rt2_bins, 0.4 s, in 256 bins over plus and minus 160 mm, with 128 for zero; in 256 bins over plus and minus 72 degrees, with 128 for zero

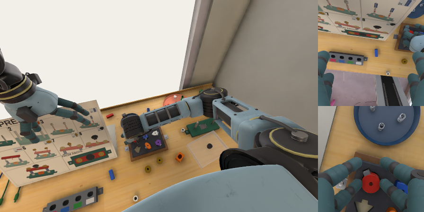R 415 -22 48, 33 5 -94, 16 -99 0, 24, tips 19 -20 131, 19 20 131, -19 21 131, -19 -21 131. L 398 154 319, 0 0 -100, 0 -100 0, 112, tips 19 66 131, 19 -66 131, -19 -66 131, -19 66 131. Base. Head -25 52. Camera 122 -31 632, 56 -26 -79, -42 -91 0

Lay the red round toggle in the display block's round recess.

0 128 128 126 128 128 128 200 128 128 128 128 128 128 128 128 127 128 129 128 128 128 128 128 128 128 0 128 128 128 128 128 128 128 128 128 128 128 128 128 128 128 128 128
